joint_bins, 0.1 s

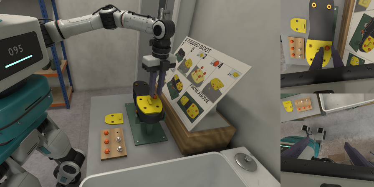R joints -17 129 76 110 -31 114 -114, 235 -230 446, 0 0 -100, 0 -100 0, 128. L joints 107 24 -105 67 107 -88 -15, 571 170 189, 0 0 -100, 83 56 0, 27. Torso joints 325. Base. Camera 549 -387 536, -7 84 -54, 99 12 6

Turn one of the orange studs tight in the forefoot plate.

128 128 128 128 128 128 128 255 129 128 127 128 129 128 170 54 128 128 128 128
